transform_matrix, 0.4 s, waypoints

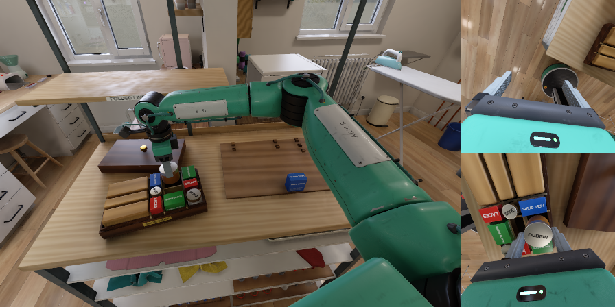R 636 -20 107, 0 1 -100, 100 -8 0, 57. L 513 439 268, 0 0 -100, 0 -100 0, 110. Base. Head -23 39. Camera 135 -31 541, 71 -30 -63, -38 -92 0
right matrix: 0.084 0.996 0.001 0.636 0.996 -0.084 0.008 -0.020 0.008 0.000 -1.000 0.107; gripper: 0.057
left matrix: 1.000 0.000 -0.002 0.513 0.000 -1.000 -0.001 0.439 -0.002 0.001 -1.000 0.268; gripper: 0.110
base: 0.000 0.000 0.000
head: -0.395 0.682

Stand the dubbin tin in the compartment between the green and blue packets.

right matrix: 0.084 0.997 0.001 0.636 0.996 -0.084 0.006 -0.021 0.007 0.000 -1.000 0.104; gripper: 0.048
left matrix: 1.000 0.000 -0.002 0.513 0.000 -1.000 -0.002 0.439 -0.002 0.002 -1.000 0.267
base: 0.000 0.000 0.001
